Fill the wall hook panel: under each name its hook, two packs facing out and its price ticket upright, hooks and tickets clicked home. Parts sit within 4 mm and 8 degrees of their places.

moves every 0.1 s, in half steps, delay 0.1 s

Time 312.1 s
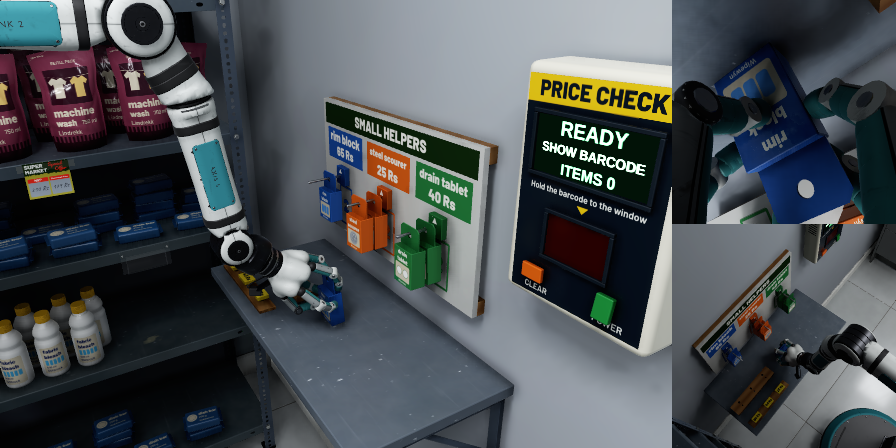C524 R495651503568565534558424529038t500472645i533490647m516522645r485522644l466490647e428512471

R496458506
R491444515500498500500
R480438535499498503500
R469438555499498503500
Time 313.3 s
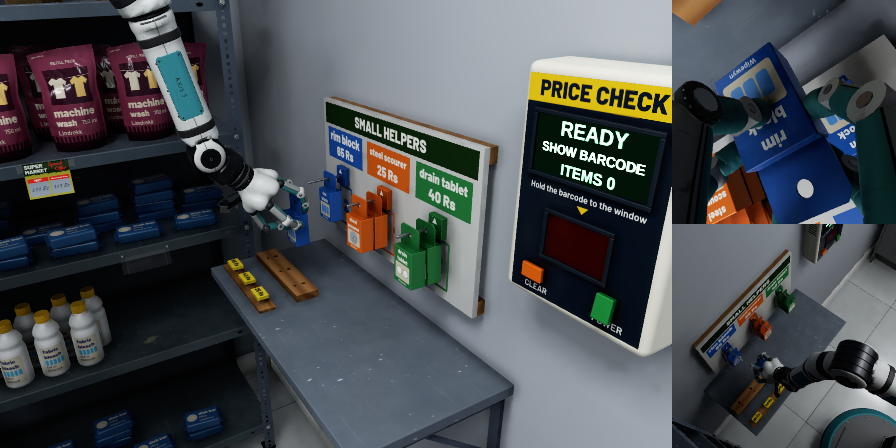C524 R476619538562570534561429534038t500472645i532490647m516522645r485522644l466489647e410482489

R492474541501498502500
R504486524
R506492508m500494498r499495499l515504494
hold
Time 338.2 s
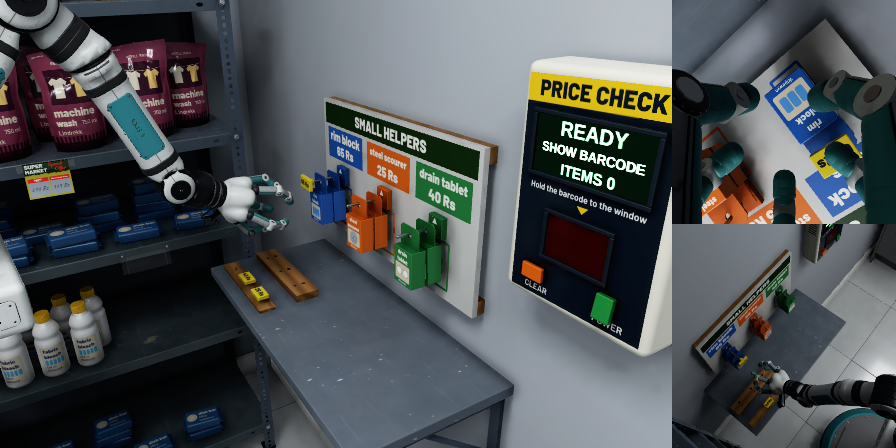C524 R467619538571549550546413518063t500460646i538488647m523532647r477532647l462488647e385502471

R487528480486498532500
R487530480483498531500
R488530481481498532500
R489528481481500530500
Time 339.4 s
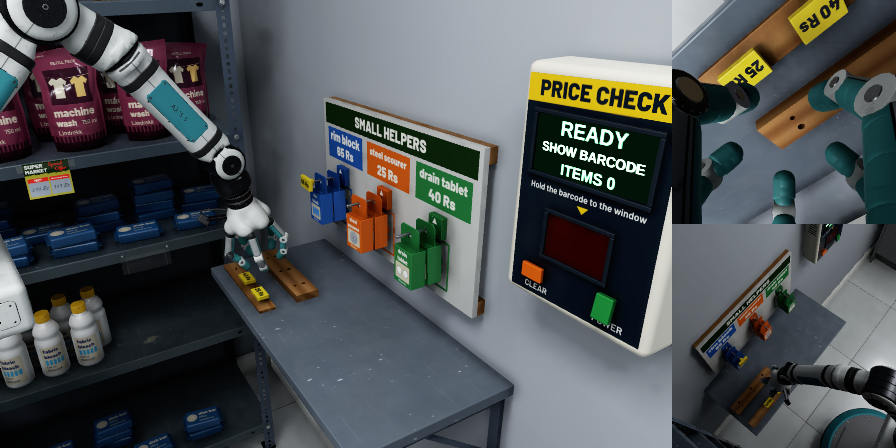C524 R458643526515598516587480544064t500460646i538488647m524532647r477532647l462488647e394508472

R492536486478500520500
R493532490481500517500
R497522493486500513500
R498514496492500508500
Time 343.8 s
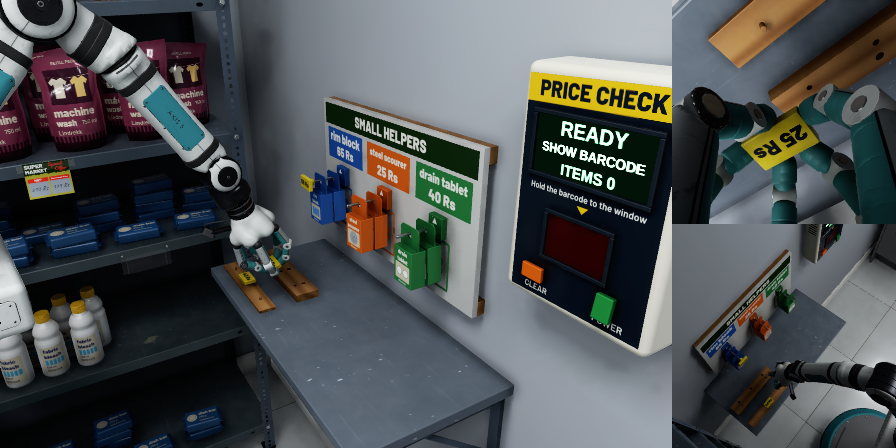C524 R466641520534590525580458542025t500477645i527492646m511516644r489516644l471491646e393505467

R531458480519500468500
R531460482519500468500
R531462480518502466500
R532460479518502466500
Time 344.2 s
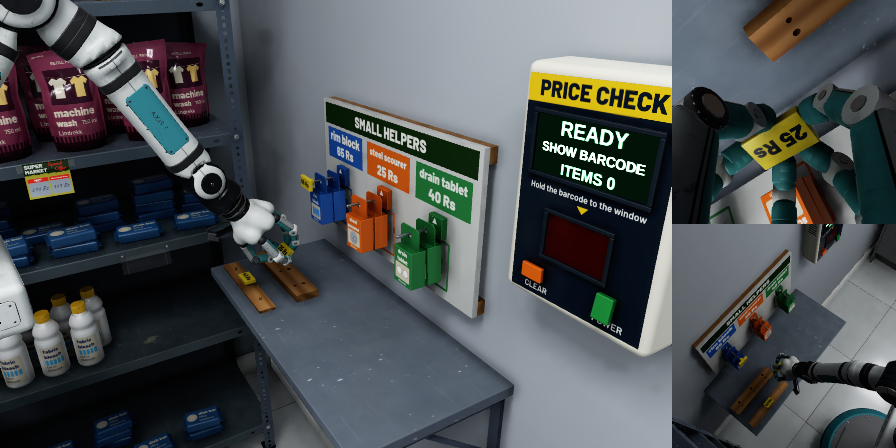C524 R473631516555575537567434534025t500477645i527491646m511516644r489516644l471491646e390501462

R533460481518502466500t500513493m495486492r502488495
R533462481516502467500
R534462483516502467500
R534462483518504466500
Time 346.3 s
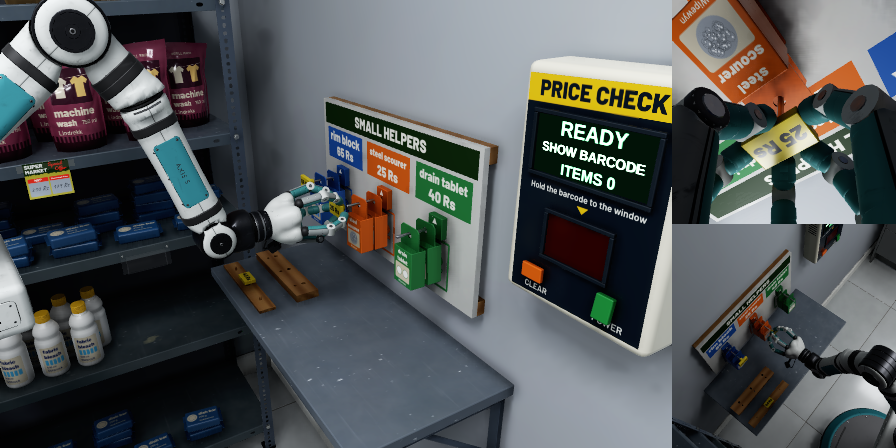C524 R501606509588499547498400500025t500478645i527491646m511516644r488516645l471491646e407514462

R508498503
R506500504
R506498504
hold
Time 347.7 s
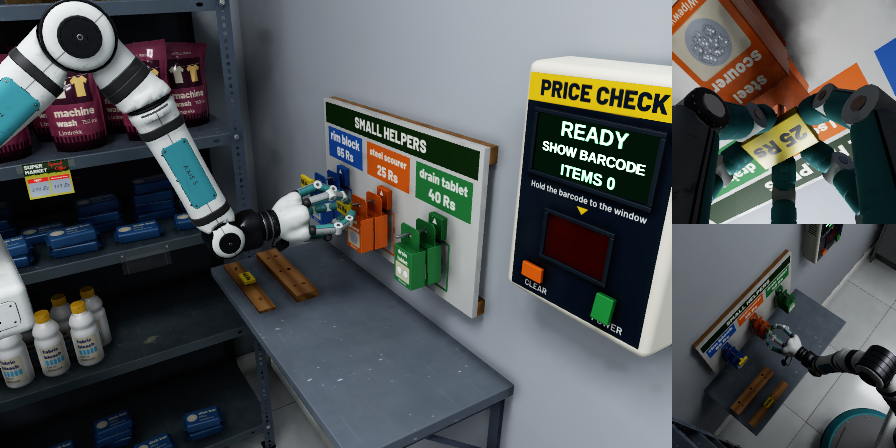C524 R504606511589497546498400499026t500477645i527491646m511516644r488516645l471491646e408516463

Rm501500500r499500500l499500500
Rt500499500m501500500r499500500
Ri500499500m501500500r499501500l500500499
Rt500497500i502499500m502502500r498502500l498499500
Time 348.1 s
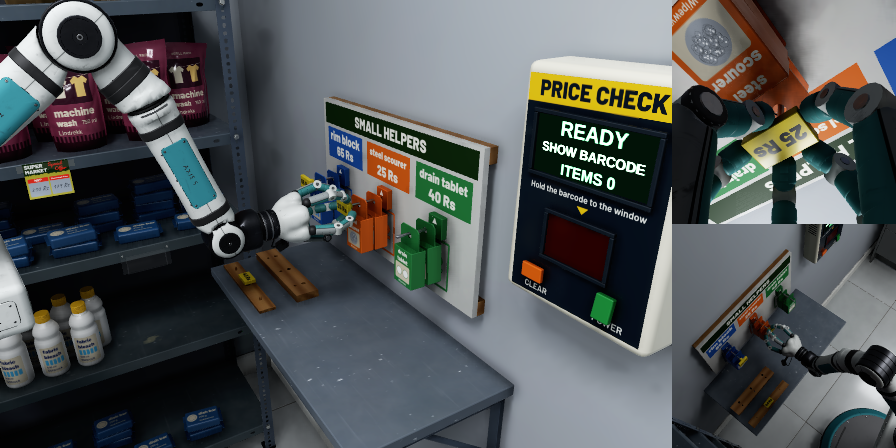C524 R504606511589497546498400499029t500475645i529491646m512518645r488518645l469490646e408516463

Rt500492500i507497500m507508500r493508500l493497500
Rt500491501i508497500m509511501r492511501l492497500
Rt500493501i505498500l495498500
Rt500496501l499500500
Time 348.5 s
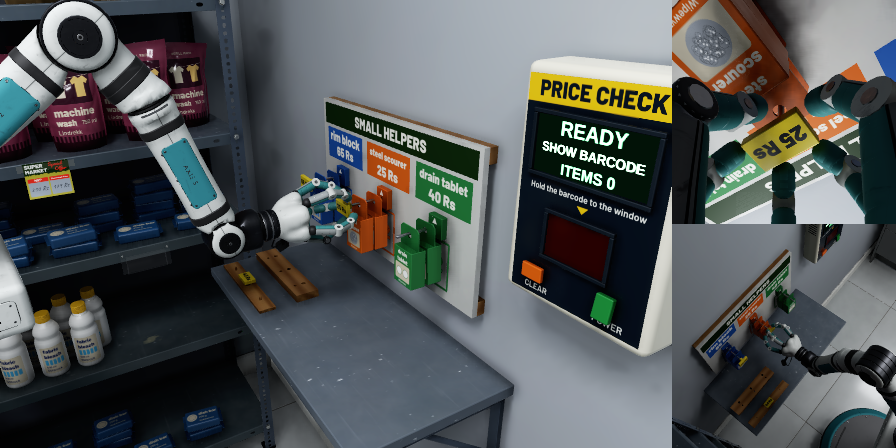C524 R504606511589498546498400499051t500467646i536488646m520527645r480527646l462488646e408516463

Ri499500501m501502501r499502501l502500500
Ri498501501
Rt500499500l503501500
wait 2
R491498493
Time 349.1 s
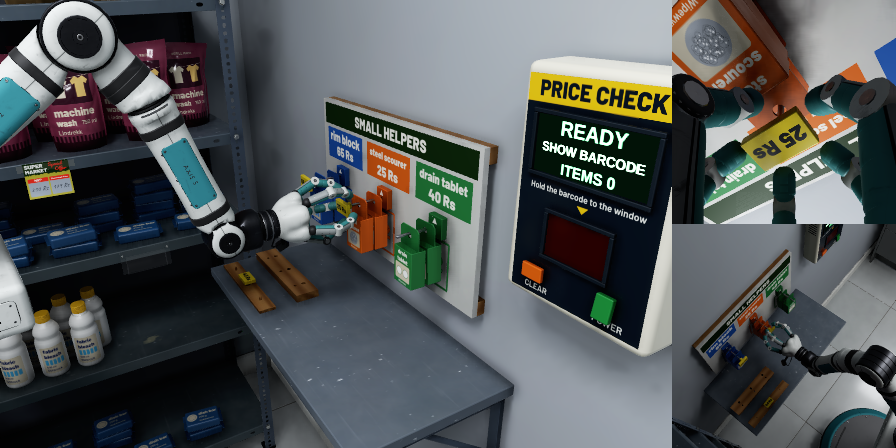C524 R504606511589498546498400499056t500464646i534489647m521529646r479529647l465489646e408516463

R483498490t500501500i497501499m499499500r501498500
R480498489t500505500i494502499m497496500r503496500l504501500
R482498488t500508500i491503500m495493500r505493500l507502500
R485500491t500510500i490503500m494491500r506491500l510503500
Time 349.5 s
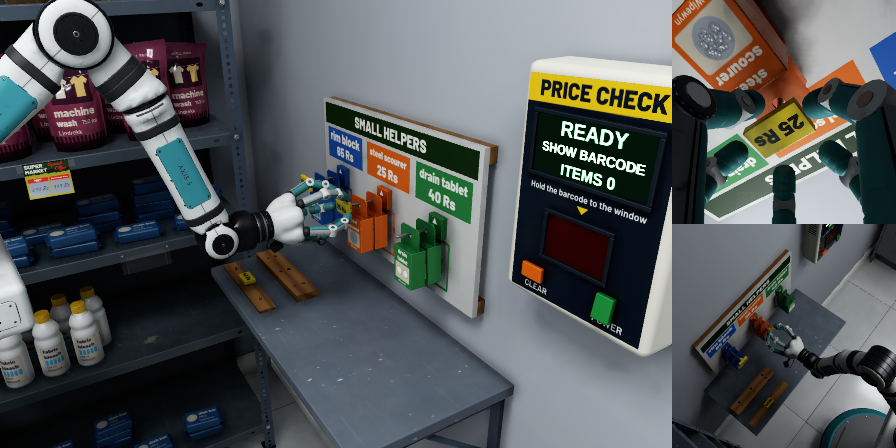C524 R501606509589498546498400499050t500467646i531490646m519527646r481527647l467489646e407515462

R491500493499498503500t500511500i489503500m494491500r507490500l511504500
Rt500511500i490503500m493490500r507491500l511504500
R498498496499498503500t500504500i495502500m497496500r503495500l509503500
Rt500504500i496501500m497496500r503496500l505501500
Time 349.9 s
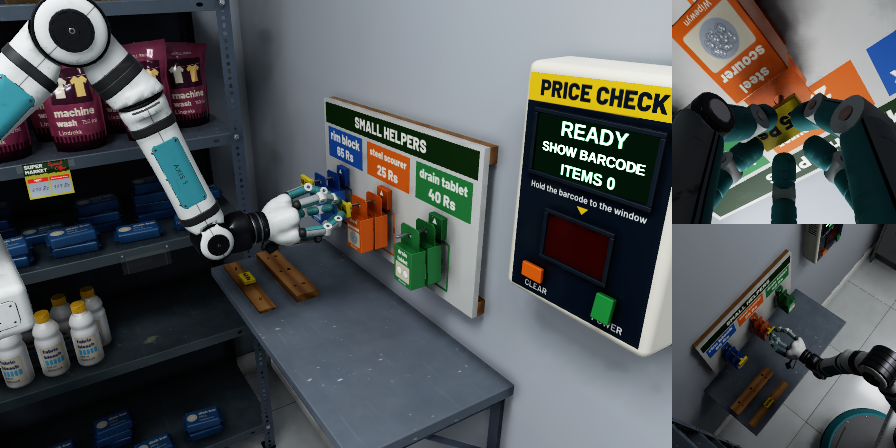C524 R499607508588500547500400500023t500481646i519494647m512516647r489516647l480494647e407514461

Rt500501500i497501499m498498499r502497499l502500499
R499498498t500507497i491503495m494492495r506492495l507502496
Rt500502500i497501500m498498500r502498500l503501500
Rt500499500i501500500m501500500r501500500l499500500
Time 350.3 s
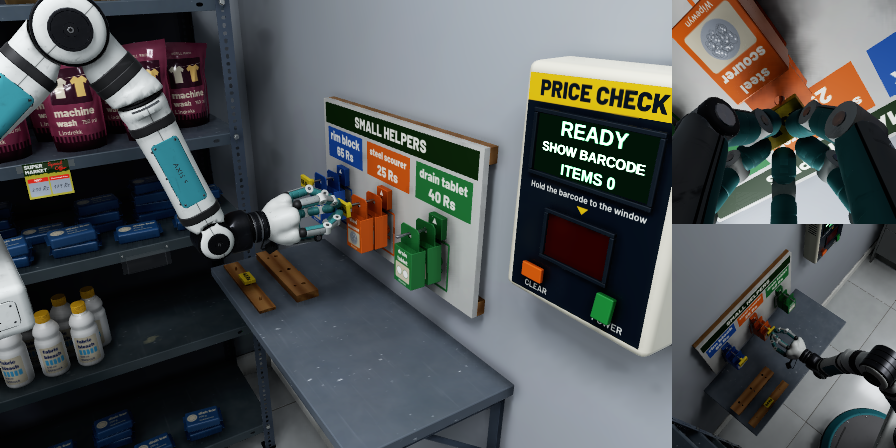C524 R499607508588500547500400500013t500484645i513496645m508512645r492511645l485495645e407513461

Rt500503499i496501498m498496498r503496498l504502498
Rt500500501i501500501m501501501r499500501l499500501
Rt500501500i499500500m499500500r500499500l501500500
Rt500505497i492503496m495494496r505493495l508502496
Rt500500501i501500501m501501501r499502501l499500501
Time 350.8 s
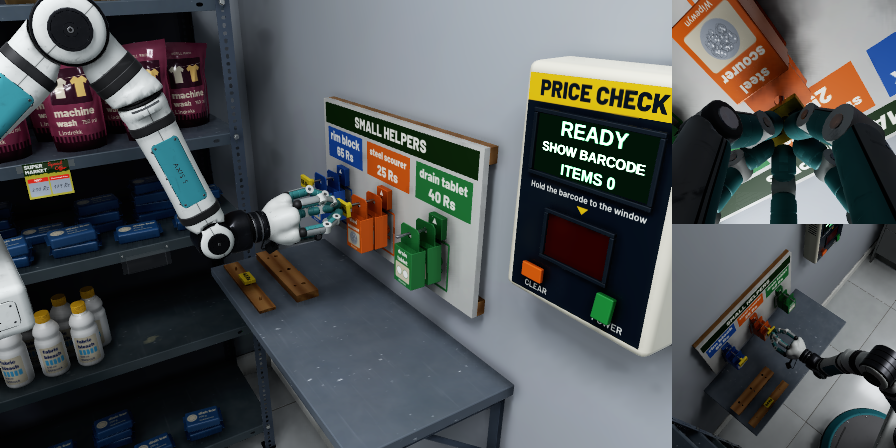C524 R499607508588500547500400500012t500485646i513496645m508512645r492510646l486495645e407513461

Rt500500501i501500500m500500501r501500500l499500500
Rt500500501i501500500m500500501r501500500l500501500
Rt500500501i502499501m501501501r499502501l499500501
R502498499t500503499i498501500m498497499r501498499l502501500
R504498500t500499501i502499502m500501501r498502502l499500502
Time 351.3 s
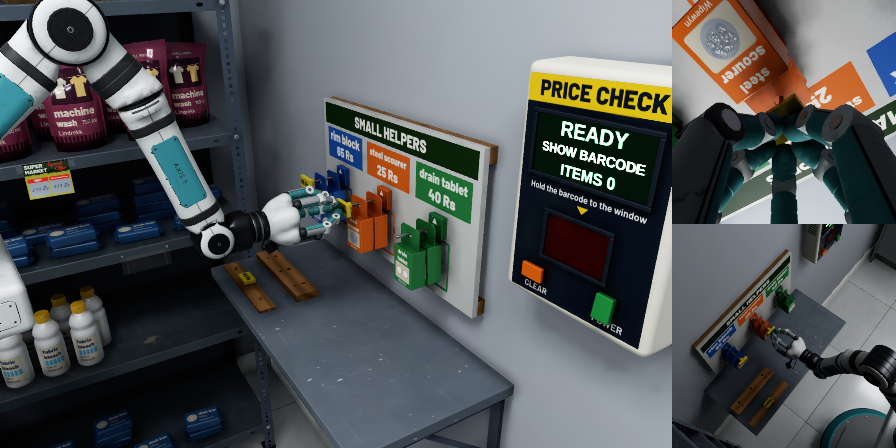C524 R499607508588500547500400500010t500486646i512496645m508511646r493509645l487496645e407513461

R508498503t500499500i501500501
R508498503
R508498503r499501500
R505496502
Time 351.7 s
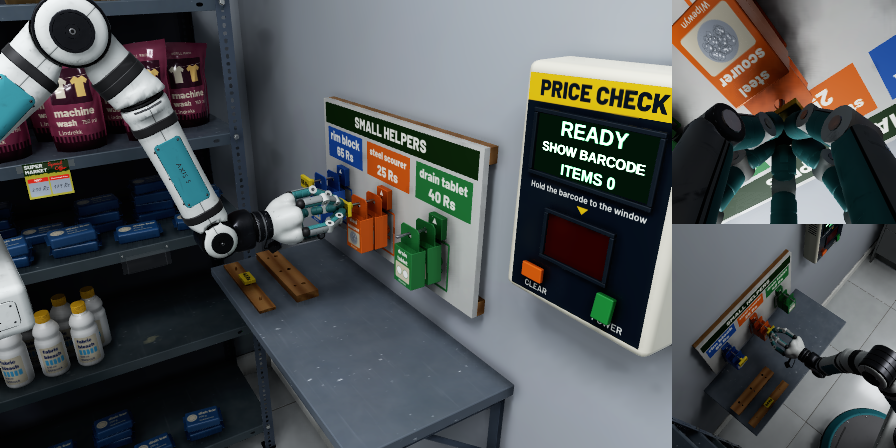C524 R501607509588500547500400500012t500486646i513496646m508511647r492511647l486496647e407514462

R509496505r499501500
R516496506
R522496510
R528496514
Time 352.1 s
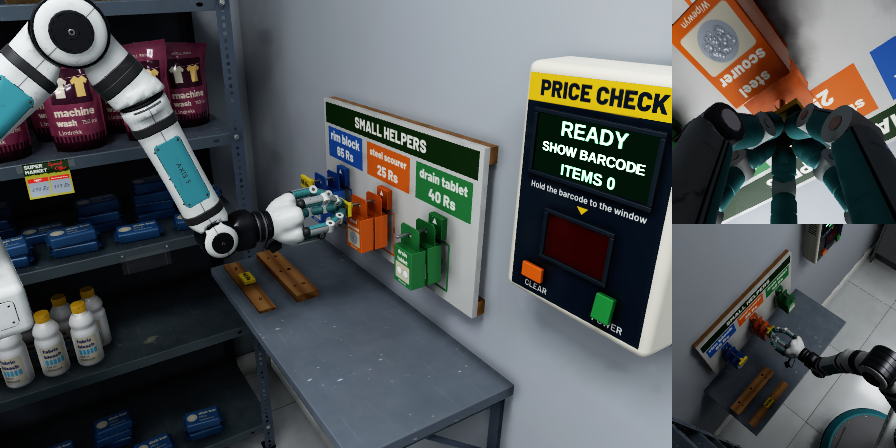C524 R501607509588500547500400500012t500485646i513496646m508511646r492511646l487496646e407515462

R531498515
Rm501501501r499501501
R525498513i501500501
R517498508
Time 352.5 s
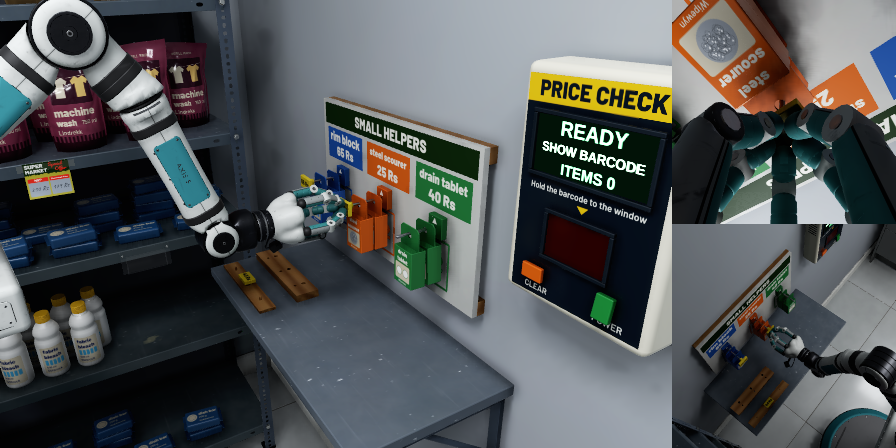C524 R501607509588500547500400500012t500485646i513496646m508512646r492511646l486496646e408515462

R505498502
R494498496i501499502r499501502l499500502
R489496494
Ri500499500
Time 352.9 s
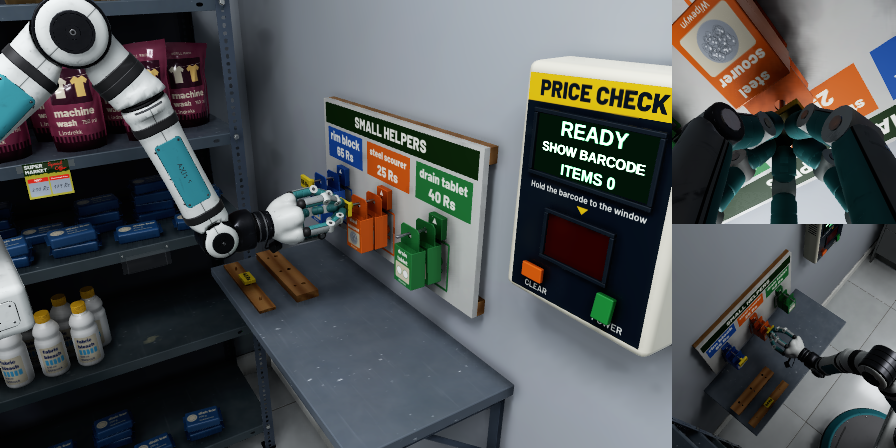C524 R501607509588500547500400500013t500485646i514496647m509512647r491512647l486496647e407514462

Ri499500499r501499499l501500499
Rm500499500
hold
hold
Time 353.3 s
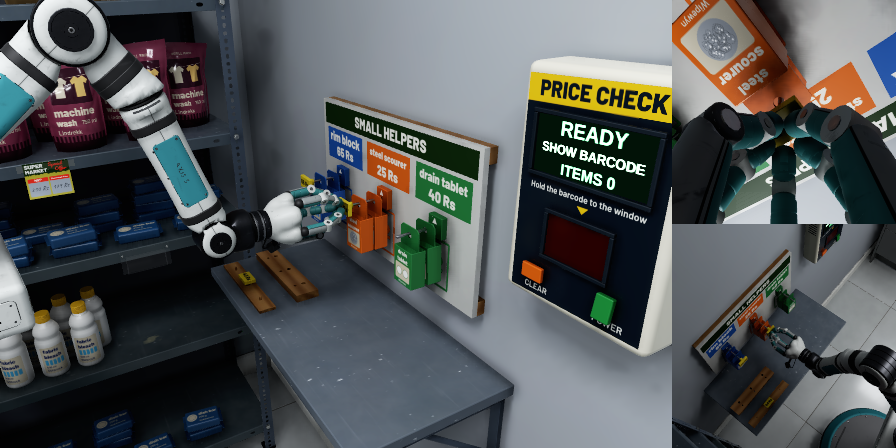C524 R500606509588500547500400500013t500485646i514495647m509512647r492511647l486496647e407514461

R491500493498500501500t500498500i502500500m500501500r499502500l498499500
R480500489498500505500t500495500i505499500m503504500r497505500l495498500
R466504493496500515500t500492500i508498500m505507500r495507500l492497500
R456510504493498523500t500490500i510497500m506509500r493509500l489497500
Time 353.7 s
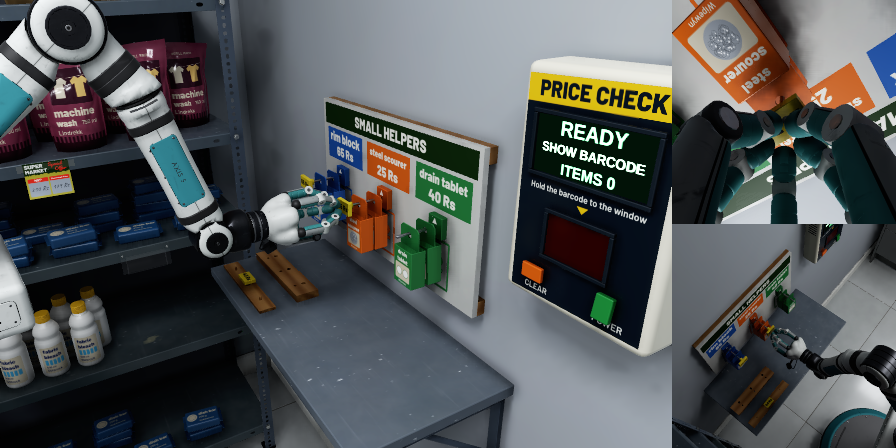C524 R498607508588502547502400501016t500483646i515495647m509513647r491513646l485495646e405512461

R452520514489496531500t500489500i512496500m507510500r493510500l488496500
R451526523487494534500t500489500i512496500m507510500r492510500l488496500
R451528528487494536500t500489500i512496500m507510500r493510500l488496500
R454528529487494536500t500489500i511496500m507509500r493509500l489496500
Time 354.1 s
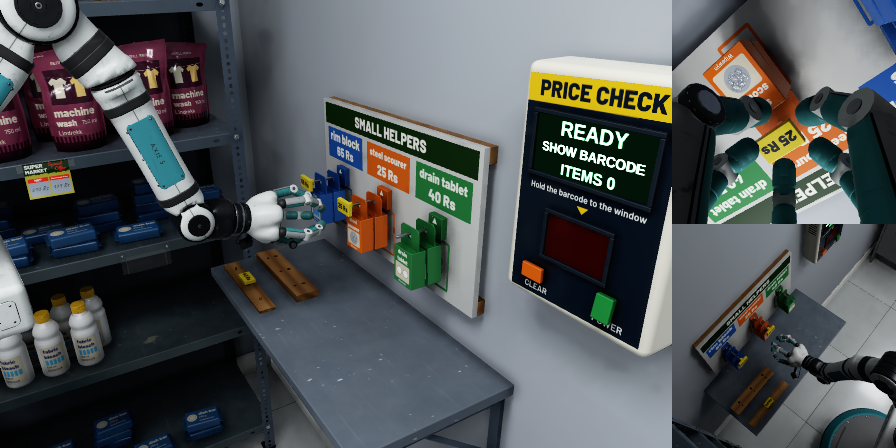C524 R488612511584524549523403509041t500471646i527491646m517523647r483523646l473491646e397505460

R456528528487496534500
R458528529485496535500l496499500
R459528531485496535500m501502500
R459528531485496535500
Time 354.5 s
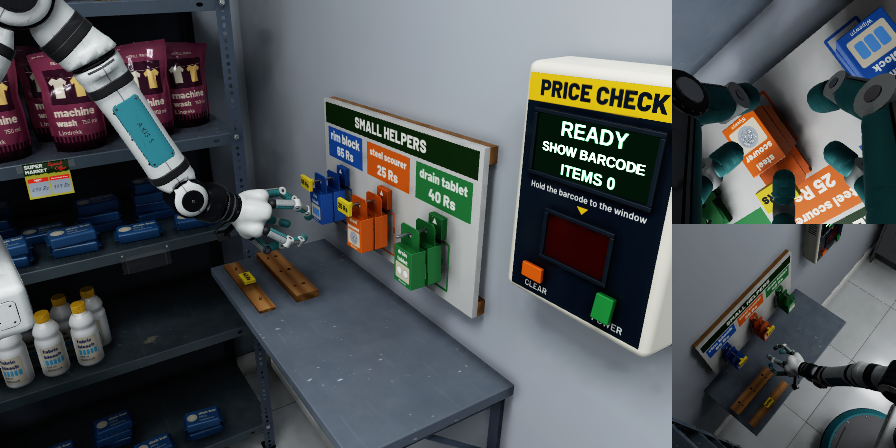C524 R478619518572550547547414520063t500460646i537488646m523531647r477532646l462488646e389500460

R459526531485496535500
R461528530483496536500
R463528529482498534500
R463530529481498532500
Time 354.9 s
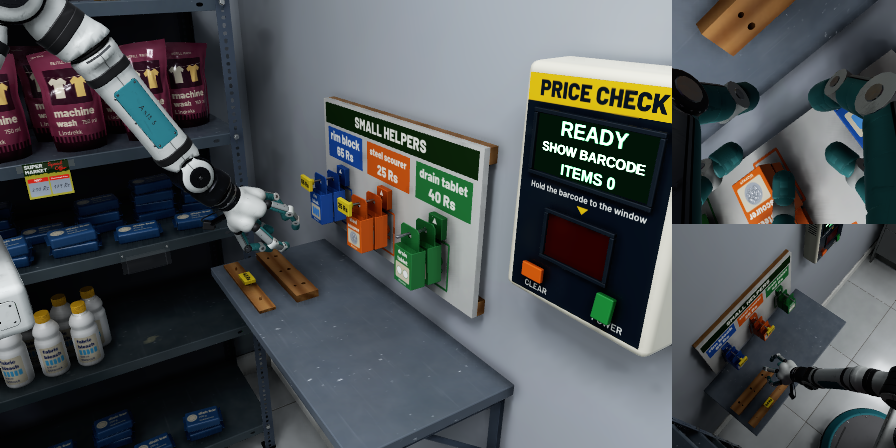C524 R468626525555573541567432531064t500460646i538487646m524532647r476532646l462488646e385499463

R462530532479498533500
R460530533479498531500
R460532533479498531500
R462534532479498531500
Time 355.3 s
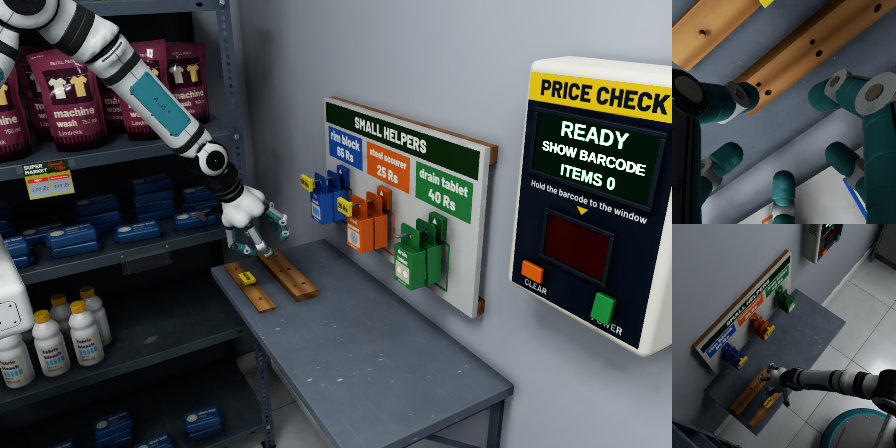C524 R458635533532591527581459541064t500460646i538487646m524532647r476532646l462488646e388504471

R462538532476498530500
R463540531475500528500
R466540528478500525500
R472540521481500521500
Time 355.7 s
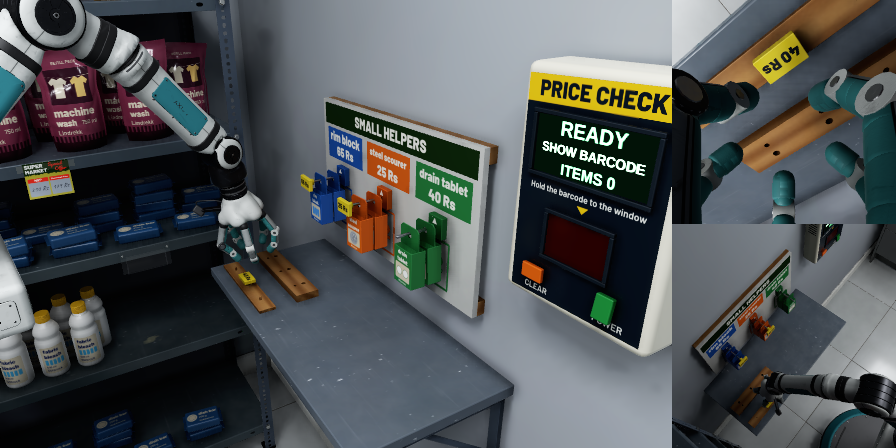C524 R450643539513598512587483546064t500460646i538487646m524532647r476532646l462488646e391510479

R483532512485500515500
R493520503491500510500
R497508499
hold
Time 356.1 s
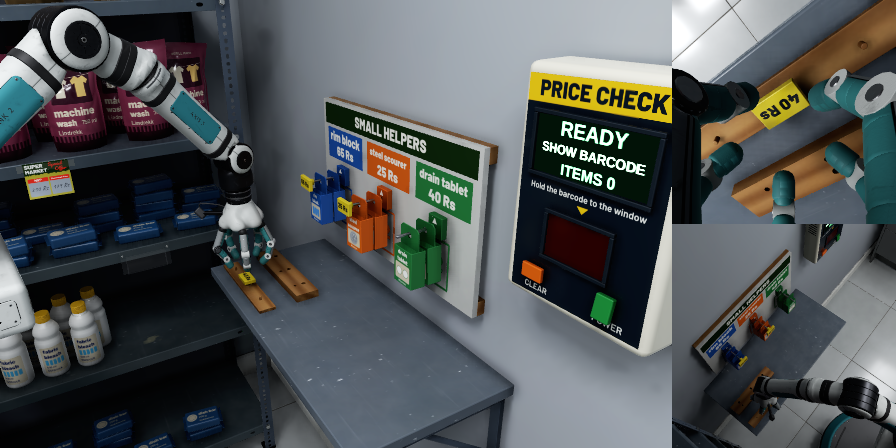C524 R446650542501600500588499547064t500460646i538487646m524532647r476532646l462488646e395519486

hold
R499510498
R499524498
R499538498
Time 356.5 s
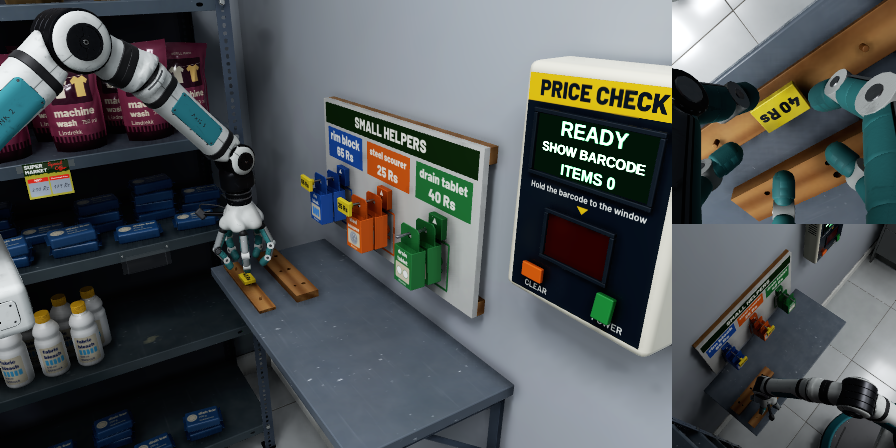C524 R446652542500600500588500547064t500460646i538487646m524532647r476532646l462488646e395520486

R501542497t500501500i499501500m499499500r501499500l501500500
R501536497t500504500i496502500m497496500r503497500l504501500
R501522497
R498510496t500500501i499500500m499499500r500499500l501500500
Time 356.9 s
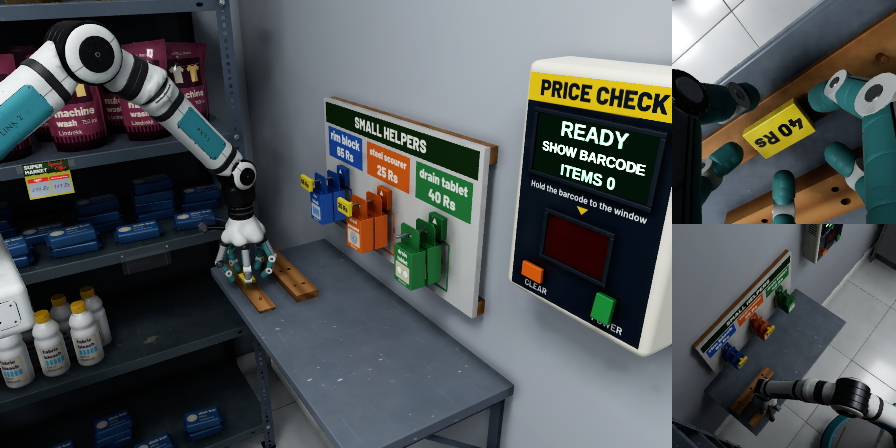C524 R446661542500600500588500547060t500462646i536488646m522530647r478531646l464488646e398526489

Rt500504499i493502498m496494498r504494498l507502498
Rt500501500i499500500m499499500r500499500l501500500
Rt500503499i497501499m498497499r502498499l503501499
Rt500507498i492503498m495493497r505493498l508503498
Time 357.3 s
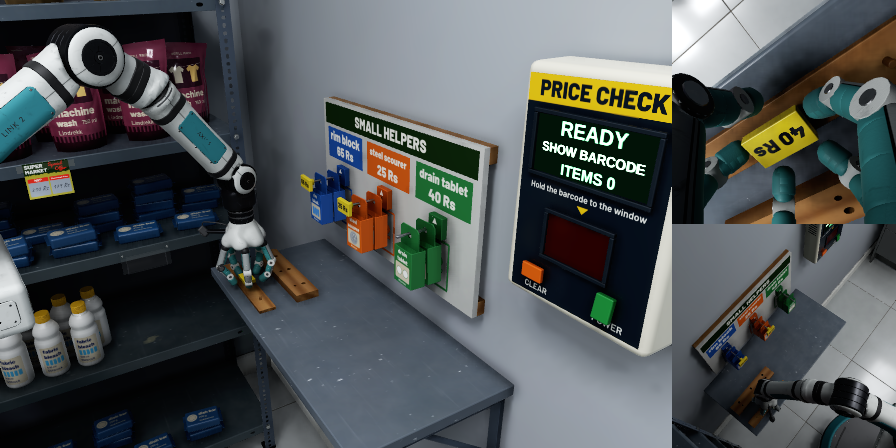C524 R446662542500600500588500547052t500465646i532490645m519527646r480527645l468489645e398526489

Rt500502501i499500501m499499501r501499501l501500501
Rt500504501i497501501m498498501r502498501
Rt500505501i503498501m498497502r502497502l496499501
Rt500509500m495493500r505493500
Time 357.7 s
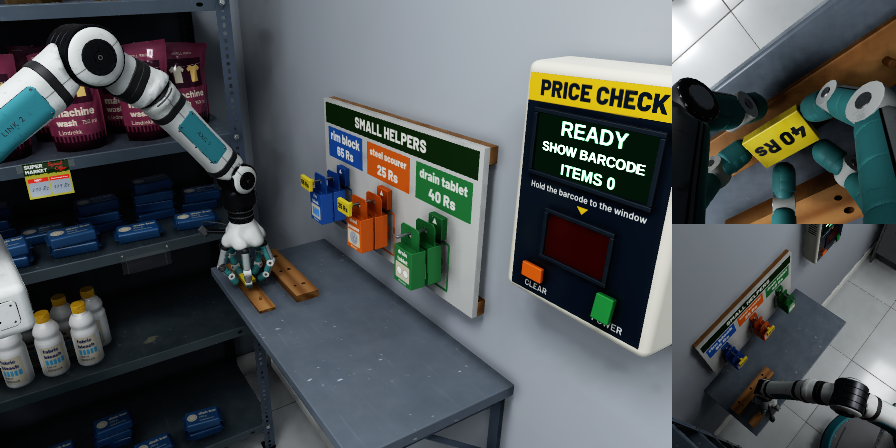C524 R446662542500600500588500547046t500468646i530490646m518524646r482525646l469490646e398526489

Rt500504499i498501499m499498499r502497499l503501499
Rt500507497i486505496m494492496r506492496l514504496
Rt500501500i500500501m500499500r500499500l501500500
Rt500502501m499498501r501498501
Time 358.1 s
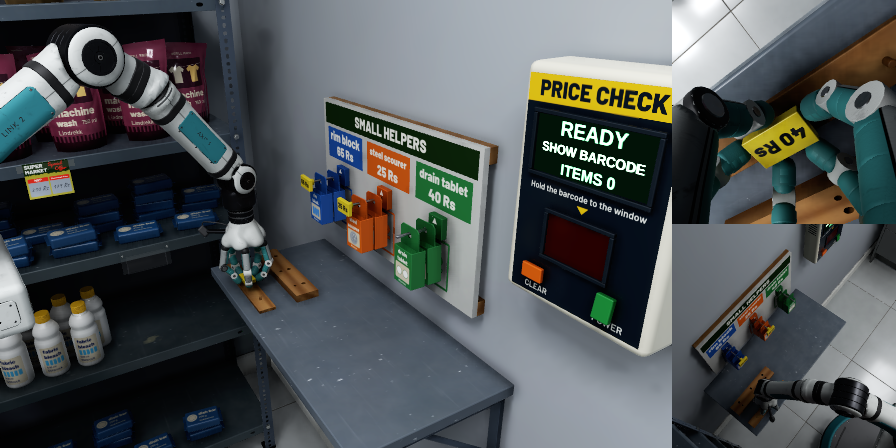C524 R446662542500600500588500547032t500476646i529491646m514519645r486519645l470490646e398526489

Rt500501499i495501498m499498499r501498499l505501498
Rt500508496i485505494m493491494r507491494l515505494
Rt500509495i484505493m492489493r508490493l516505494
Rr506491495
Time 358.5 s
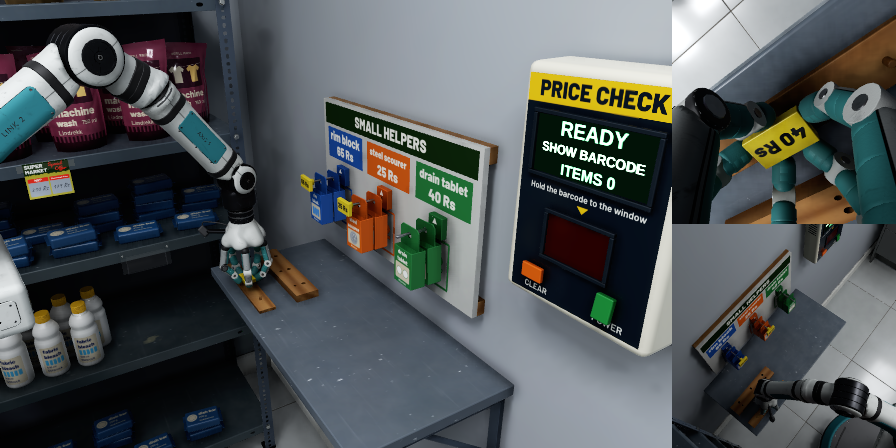C524 R446662542500600500588500547027t500477645i528491646m512517645r488517644l471491646e398526489

Rt500509495l515504494
Ri485504493
Rm495490494r504491495l516504493
R499496498t500510495i484504493m495489494r505490495l517504493
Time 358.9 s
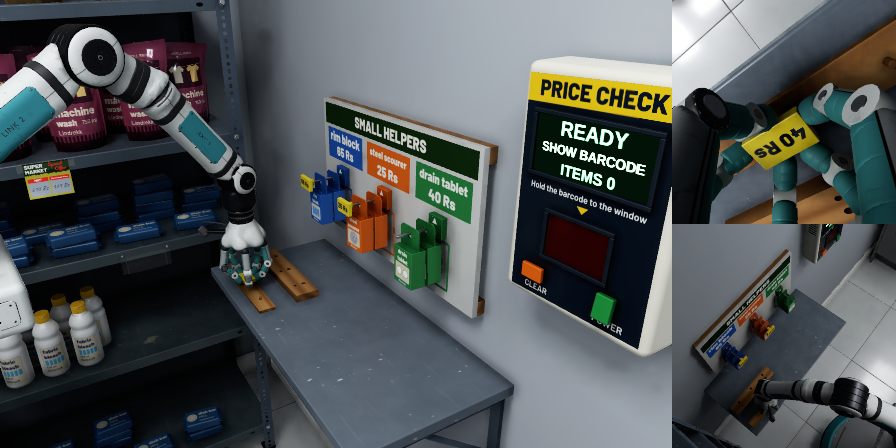C524 R446662542500600500588500547026t500478645i527491646m511517644r489517644l471491646e398526489

R499486498
R501474497m494488493r505489494l518504492
R504454494506498493500i483504492
R507436486511496484500t500511494m494487493
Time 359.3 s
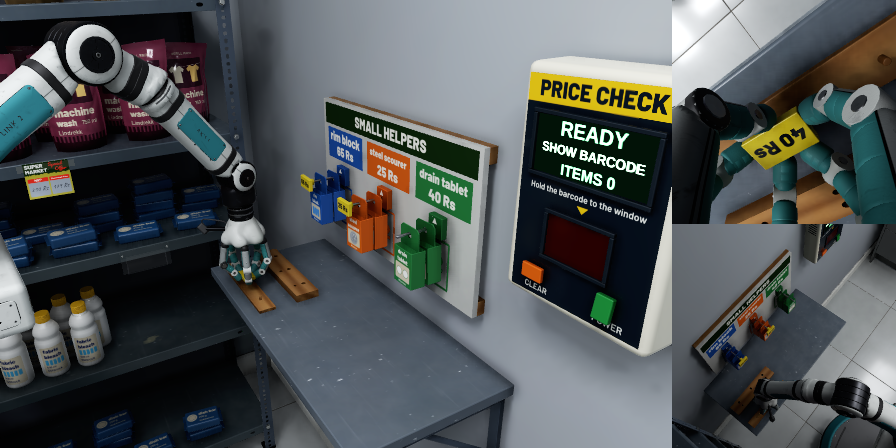C524 R446659542500600500588500547025t500478645i527491646m511517644r489517644l471491646e397524489

R518424470515496478500i482504492r505489494l519505492
R533426455519498474500m494487492r505488493l519505491
R544434446520500472500t500512494i481505491l520505491
R548442440520500472500m494486492
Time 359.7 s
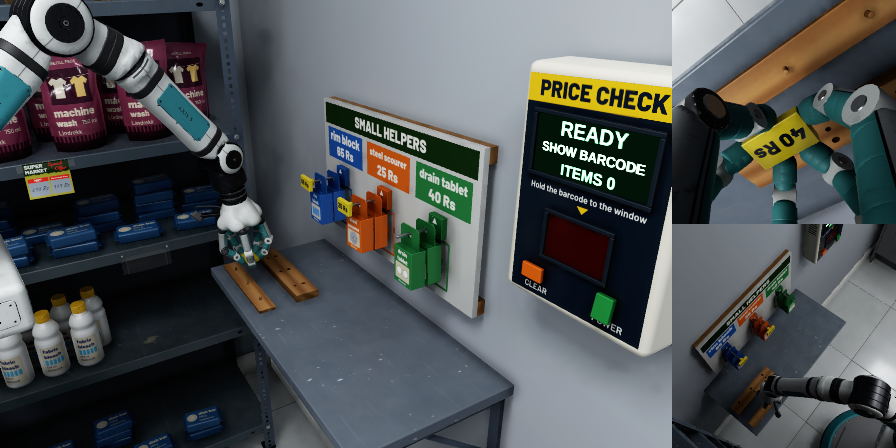C524 R451644537516598512585481548025t500478645i527491646m511516644r489516644l471491646e391510478

R552450438520502472500t500513493r505487493l521505490
R554456435520502472500i480505491m494486492
R554460435518502470500
R554464433518504470500
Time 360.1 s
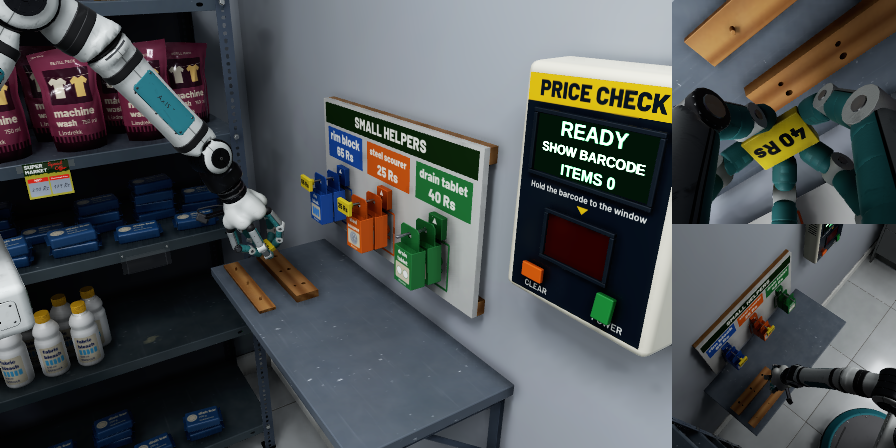C524 R463633524536589527579455543025t500478645i527491646m511516644r489516644l471491646e387501466

R555466432517504469500
R559468431517504469500
R559470431514504468500
R557472431514504468500
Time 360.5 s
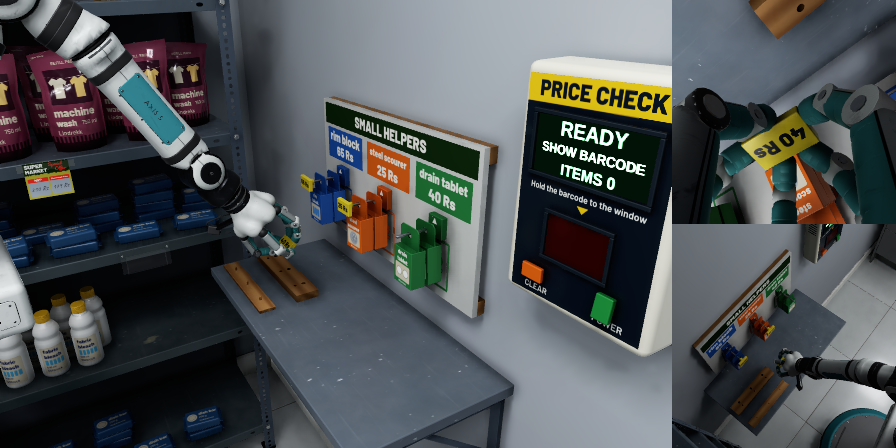C524 R476625511556574536567433533025t500478645i527491646m511516644r489516644l471491646e387498457

R557472431514504468500t500514493m494485492r504487494l522504490
R559472431517504469500
R559472431517504469500
R560472432516504467500
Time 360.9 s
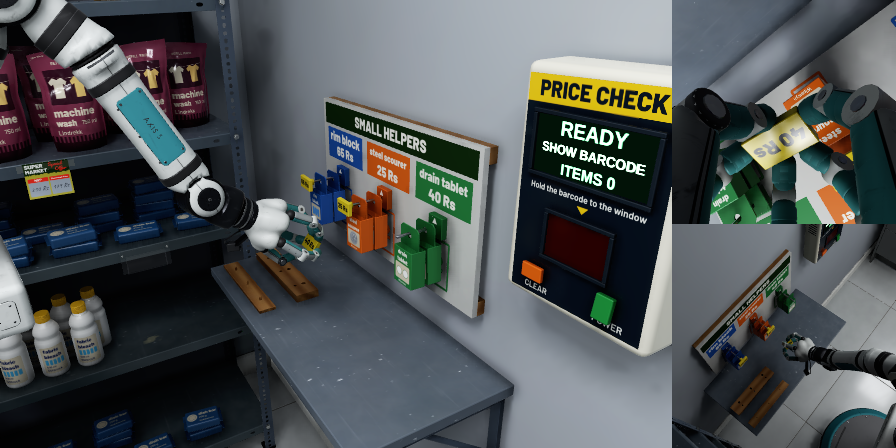C524 R489619496573554542549416523025t500477645i527491646m511516644r489516644l471491646e392499451

R561472434514504468500
R561474434514504468500t500515492i480504491m495485492r504488494
R563472435514502468500
R562474436514502468500
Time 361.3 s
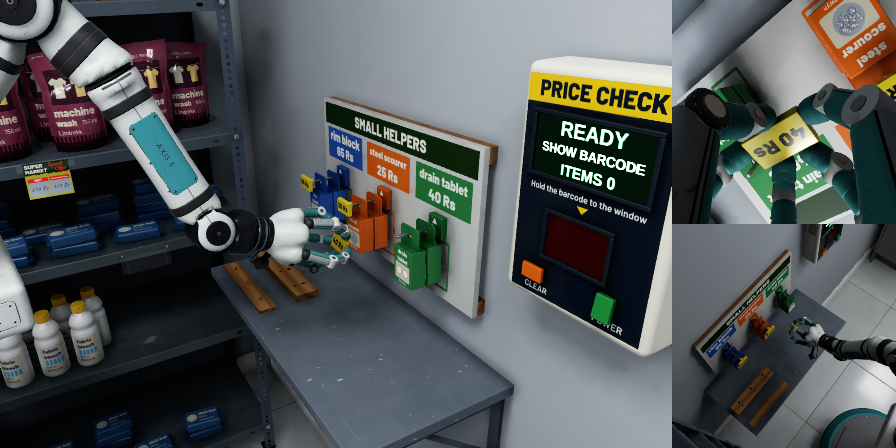C524 R504612482584530545528405512025t500477645i527491646m511516644r489516644l471490646e402505444

R557476445513502470500
R549480457510500474500
R534486474505500482500t500515491i480504490r503488494l522505489
R521494489504500489500
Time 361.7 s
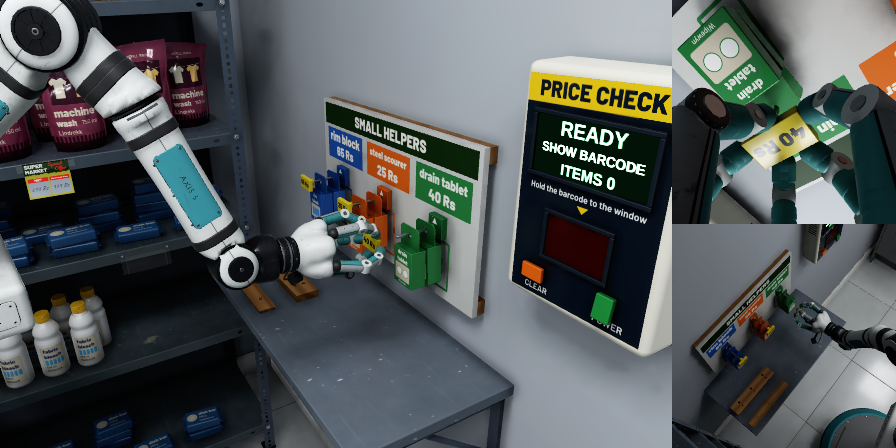C524 R517607470588506546506400502025t500477645i527491646m511516644r489516644l471490646e412513438

R508496499501500493500
R500498500
Rm496485492r502489495
hold
